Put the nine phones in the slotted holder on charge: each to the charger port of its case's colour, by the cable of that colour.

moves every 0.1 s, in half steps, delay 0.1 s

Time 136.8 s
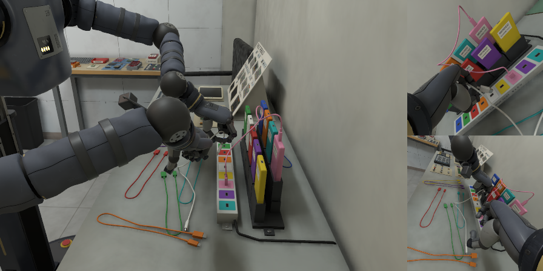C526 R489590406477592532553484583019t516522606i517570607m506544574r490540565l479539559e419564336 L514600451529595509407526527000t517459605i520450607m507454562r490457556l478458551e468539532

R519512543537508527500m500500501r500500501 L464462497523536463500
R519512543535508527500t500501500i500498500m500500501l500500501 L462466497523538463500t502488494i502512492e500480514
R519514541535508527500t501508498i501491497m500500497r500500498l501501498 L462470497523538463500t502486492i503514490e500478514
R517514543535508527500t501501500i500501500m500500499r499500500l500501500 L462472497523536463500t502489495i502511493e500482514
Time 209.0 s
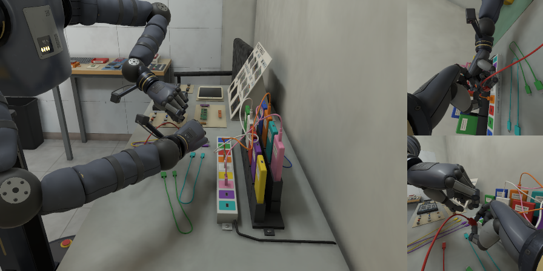C526 R488601460485560579573453550004t517533606i519560608m506545562r490543556l478542551e424576352 L485592460562578497460535585007t517469606i518437608m506457574r490460566l478461559e459528555

L502526490t500502500e509520482
L500514494t501498498i501505497m500500499r500500499l501500499e506508490
Lt500499500i500501500m500500501r499500500l501500500e502502498
Lt501496499i501504499m500500499r500500499
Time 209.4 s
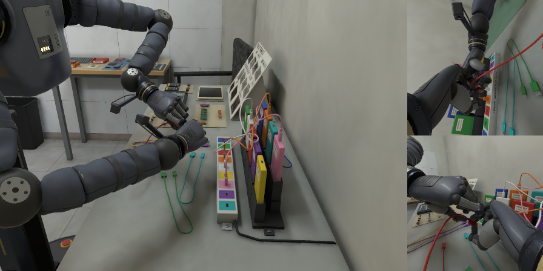C526 R488601460485560579573453550004t517533606i519560608m506545562r490543556l478542551e424576352 L485596458563578498459535584005t518468605i518440607m506457574r490460565l479461559e460531552

Lt500500501i500498501m500500501r500500501l500500501
Lt500497501i500503501
Lt499497501i500504501
Lt499496500
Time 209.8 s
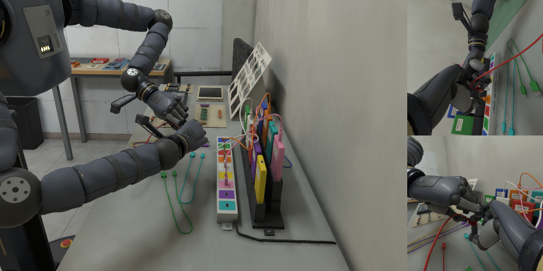C526 R488601460485560579573453550004t517533606i519560608m506545562r490543556l478542551e424576352 L485596459563578498459535584001t518465607i518442608m506457574r490460566l479461560e460531552

L500500500t500497500i501505500
Li501505500
Lt501498498i501504498r500500499
R500498500 Lt502487492i503513491m500500497r500500497l500500498
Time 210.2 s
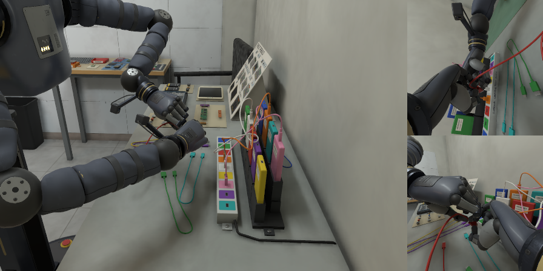C526 R488601460485560579573453550004t517533606i519560608m506545562r490543556l478542551e424576352 L485596459563578498459535584000t518464607i519446609m506457574r490460566l479461560e460531552

Lt503478485i504521483l501500497
Rt500506498i501491494 Lt504476483i506523481m500500497r500500497
Li505522482m500500497r500500497l501499497
Lt503478485i505521484m500500497r500500497
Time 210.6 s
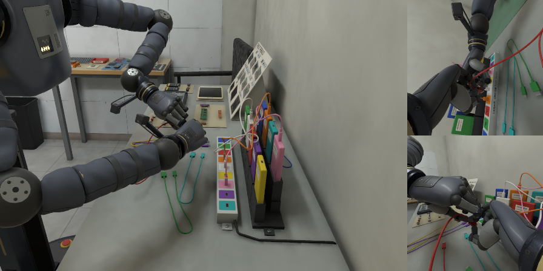C526 R488601460485560579573453550004t517533607i518559608m506545562r490543556l478542551e424576352 L485596458563578498459535584000t518462606i519447608m506457571r490460562l479461556e460531552

Lt502482488i504518487m500500497r500500497l500500498
Lt502486491i503515490m500500497r500500497l500500498
Lt501489493i502512492m500500497l500500498
Lm500500497r500499497l500499498
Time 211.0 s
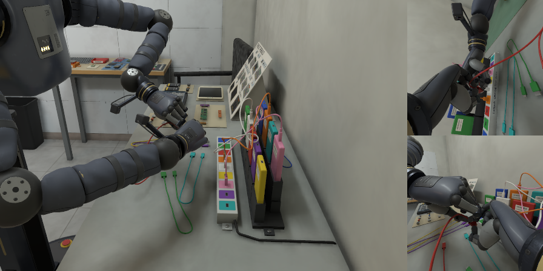C526 R488601460485560579573453550004t517533607i518559608m506545562r490543556l478542551e424576352 L485596458563578498459535584000t518462606i519447608m506457567r490460559l479460553e460531552

Lm500500497l500499498
hold
Rt501508496 Lt502488493i501513492m500499498r499499499l500499499
Lt502487493l500499499
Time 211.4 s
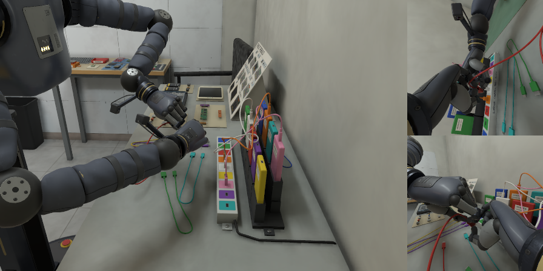C526 R488601460485560579573453550004t517532608i519558606m506545562r490543556l478542551e424576352 L485596459563578498459535584000t517462606i520447608m506456564r490459557l478459552e460531552

Li502514491m500499499r500498499
Rt502511494i502491495 Lt503485491i503515490
Rt502513493i502490494 Lt503483490i503517488
Rt501511494i502491495 Lt504481487i505519486
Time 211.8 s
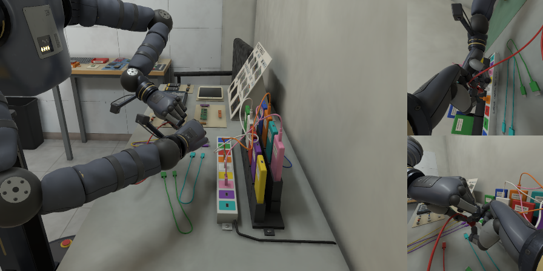C526 R488601460485560579573453550004t517532608i519558606m506545562r490543556l478542551e424576352 L485596459563578498459535584000t516462606i519447608m506455563r490457556l478458551e460531552

Rt500504498i500496498 Lt504478486i505521484
R498498500t500499500i500501500 Lt505476483i506523481
R498498498t500498500i500502500
R502498494t500496500i499504500
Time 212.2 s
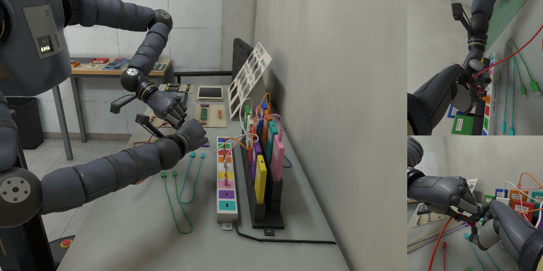C526 R488600460485560579573453550006t517531607i518559606m506545562r490543556l478542551e424576352 L485596459563578498459535584000t516462606i519447609m506455563r490457556l478458551e460531552

R509492480t500495500i499504500
R517484463t499490500i498511501m500499505r500498503l500500502 L502500500
R520476451t498485503i497518505m500499506r500498506l500499503 L518502509
R520472447498500500500t497483510i497522514m500500506r500499504l501497504 L539502519498498500500
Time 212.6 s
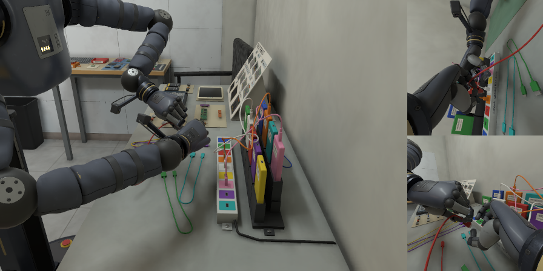C526 R490597453485560579573453550022t516520608i517571609m506544567r490541559l478541553e423574349 L487596459563578498459535584000t516462606i519447609m506455563r490457556l478458551e460530553

R522470441492498496500t498487511m500500506r500500502l501498505 L557502526494486508500e495482516
R520468433484494493500t499493508m500499505r500500502l500500503 L567500530489472518500e500482504
R511466418474490487500m500499504l500500503 L567498528483460525500e504486498
R499470406465488483500t501499501r500500502 L563500526481452529500e508492492
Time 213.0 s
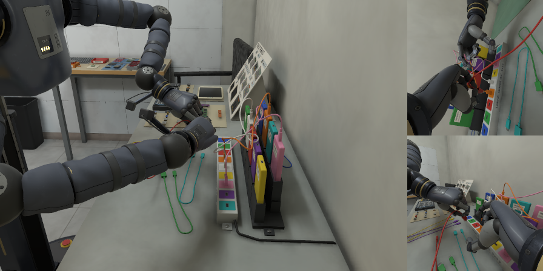C526 R494591438486569571568455558043t514507620i515587621m506543573r490541562l478540558e425564340 L500597465553584503441535573000t516462606i519447609m506455563r490457556l478458551e459527554

R485478402461486479500r500500502e490422432 L559500524481448531500e510494488
R473484405459486479500t501499500r500500502l501500501 L555502522481448531500e512496486
R469486407457486477500r500500502 L555508524479448531500e511496484
R465490409459484479500 L553518524481450531500
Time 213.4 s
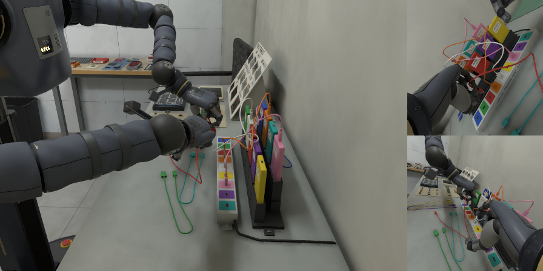C526 R490588417493589546555465576043t515506620i515587621m506543574r490541565l479539559e420548326 L511598470531595505412526539000t516462606i519447609m506455563r490457556l478458551e462526551

R467492415465486483500 L547528520483454529500
R472494425472490487500 L535538517485460525500
R478494443482494491500 L522540511489470516500
R485496460490496496500 L510540506492480510500
